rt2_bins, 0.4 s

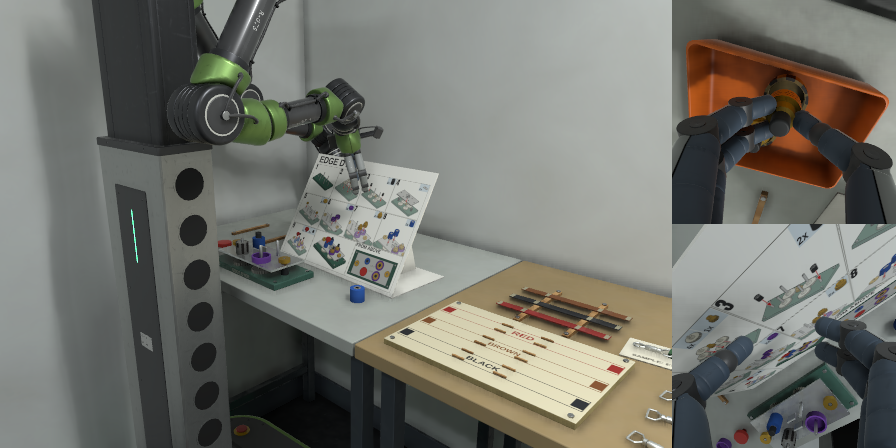R 320 -172 228, 29 -1 -96, -63 -76 -18, 51, tips 0 -35 145, 12 33 146, -12 33 147. L 607 160 66, -1 9 -100, 11 -99 -9, 12, tips 0 15 145, 12 -15 146, -12 -13 146. Base. Camera -686 -1026 500, 71 65 -28, 68 -74 -1

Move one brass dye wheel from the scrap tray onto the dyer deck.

0 128 128 128 128 128 128 152 128 128 128 128 128 128 128 128 128 87 132 153 128 128 108 255 128 128 128 128 128 128 128 128 128 128 128 128
